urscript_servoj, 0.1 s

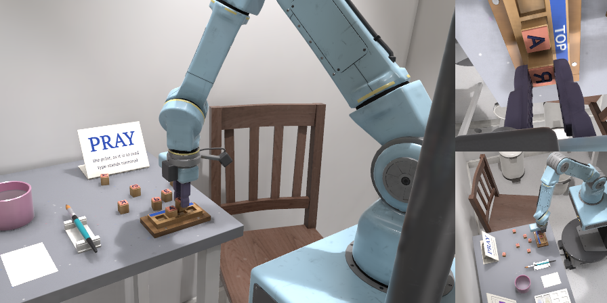R joints -14 39 15 121 -32 26 -48, 448 185 855, 0 0 -100, 100 1 0, 19. Torso joints 530. Camera -230 563 1281, 75 -54 -37, -57 -82 4
servoj([-0.2373, 0.6840, 0.2671, 2.1169, -0.5565, 0.4571, -0.8367])
rq_move(188)
set_torso([0.530])

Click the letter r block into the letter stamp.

servoj([-0.2443, 0.6954, 0.2580, 2.1175, -0.5588, 0.4412, -0.8265])
rq_move(255)
